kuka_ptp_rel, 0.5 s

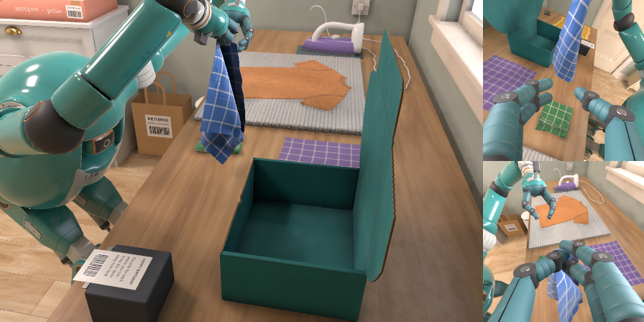R joints 141 55 -51 75 132 -75 63, 527 51 1125, -6 86 -50, 100 7 0, 0, tips 0 1 143, 12 2 146, -12 -8 142. L joints 129 121 -60 111 -25 67 -116, 442 258 1048, 33 -81 -49, -86 -47 21, 30, tips 0 24 146, 12 -23 147, -12 -23 147. Torso joints 228. Base. Camera 953 -783 1382, -36 77 -53, 91 42 0

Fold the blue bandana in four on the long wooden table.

R: PTP_REL {A1 5.17, A2 -3.59, A3 -2.27, A4 -6.00, A5 -1.49, A6 -6.56, A7 0.66}
R: GRIP(0.2)
L: PTP_REL {A1 0.13, A2 11.29, A3 -16.95, A4 14.55, A5 7.17, A6 -19.74, A7 -23.95}
L: GRIP(30.4)
